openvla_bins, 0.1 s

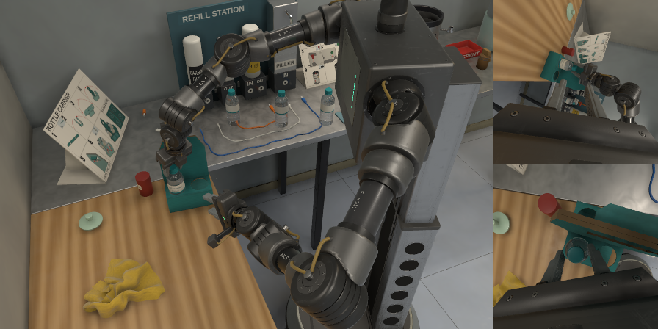R -248 15 1480, -19 54 82, 73 -48 49, 44. L -97 107 1188, -57 -17 80, -28 -88 -39, 36. Base. Camera 1144, -5 -75 -66

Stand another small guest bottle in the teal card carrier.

128 128 128 128 128 128 103 128 128 128 128 128 128 82 128 128 128
